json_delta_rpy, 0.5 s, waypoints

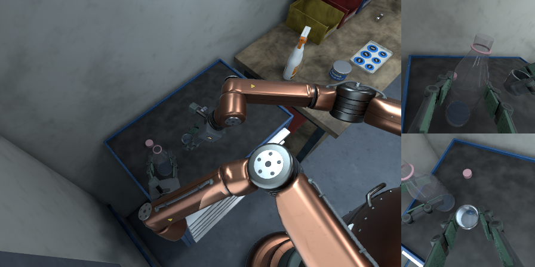R 700 102 128, 41 35 -84, 64 -77 0, 42. L 716 221 111, 82 -44 -36, -47 -88 0, 61. Camera 332 338 985, 37 -29 -88, -67 -74 -3

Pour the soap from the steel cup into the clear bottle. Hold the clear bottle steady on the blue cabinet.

{"right": {"position": {"x": 2.8, "y": -5.0, "z": -83.8}, "rotation": {"roll": 0.4, "pitch": -0.7, "yaw": 9.7}, "grip": 0.25}, "left": {"position": {"x": 0.3, "y": 0.8, "z": -2.6}, "rotation": {"roll": 0.1, "pitch": 0.0, "yaw": 0.2}, "grip": 0.43}}
